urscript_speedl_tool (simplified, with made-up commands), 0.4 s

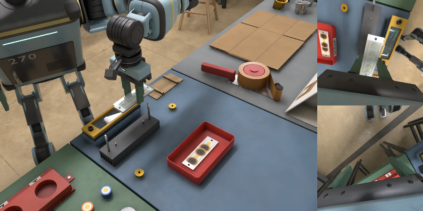R -514 557 633, 0 100 0, 91 0 40, 110. L -102 575 700, 0 100 1, -75 -1 66, 39. Base. Camera 715, -4 66 75, 100 5 0

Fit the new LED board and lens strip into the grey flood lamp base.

right: speedl(in_tool([0.000, 0.000, 0.000, 0.00, 0.00, 0.00]), a=5)
right: rq_move(0)
left: speedl(in_tool([0.129, -0.049, 0.099, 0.00, 0.00, 0.00]), a=5)
left: rq_move(175)
set_base([0.000, 0.000, 0.000])
